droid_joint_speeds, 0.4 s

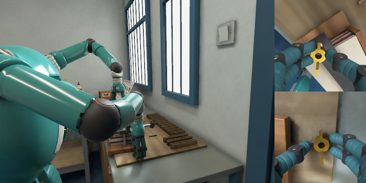R joints 62 42 -62 100 67 -89 150, 429 -126 31, 0 0 -100, 11 -99 0, 27, tips 0 -22 145, 12 22 147, -12 22 146. L joints 119 65 -120 116 -75 56 23, 401 205 164, 0 0 -100, 77 -64 1, 13, tips 0 15 145, 12 -13 147, -12 -17 146. Torso joints 485. Base. Camera 285 -734 392, 24 96 -15, 97 -25 -4

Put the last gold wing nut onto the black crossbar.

[0.00, 0.00, 0.00, -0.01, 0.00, 0.00, 0.00, 0.87, 0.000, 0.012, -0.001, 0.000, -0.015, 0.000, 0.000, -0.010, 0.000, 0.00, 0.00, 0.00, 0.00, 0.00, 0.00, 0.00, 1.00, 0.000, 0.000, 0.000, 0.000, 0.000, 0.000, 0.000, 0.000, 0.000, 0.000, 0.000, 0.000, 0.000]
